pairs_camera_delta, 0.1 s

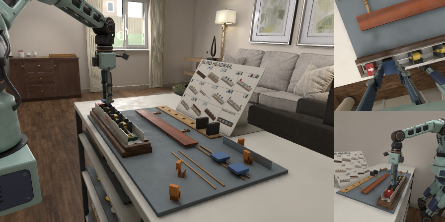R -248 -60 1039, -1 96 28, 47 25 -85, 39. Base. Camera 371, 2 -96 -28

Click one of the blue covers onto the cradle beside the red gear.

position x=-2 y=+2 z=+2 rotation rx=+0.4 ry=-0.1 rz=+0.2 grip=-10 | base forward=+0 left=+0 turn_left=+0.0
